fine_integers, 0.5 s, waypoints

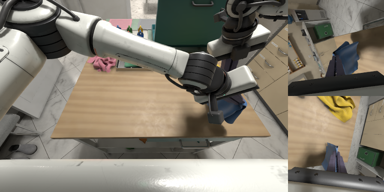R 442 -320 1010, 0 -41 -91, 0 -91 41, 5. L 335 -316 1009, 11 -81 -58, 14 59 -79, 3. Base. Head 0 55. Camera 142 0 1310, 57 0 -82, 0 -100 0
44187,-31996,101036,27232,43,14,468,33534,-31553,100856,1087,26603,-13477,325,0,0,0,-13,9616

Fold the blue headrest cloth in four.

44221,-31989,101046,27232,47,42,684,33567,-31581,100826,1111,26609,-13508,0,25,1,1,-10,9614
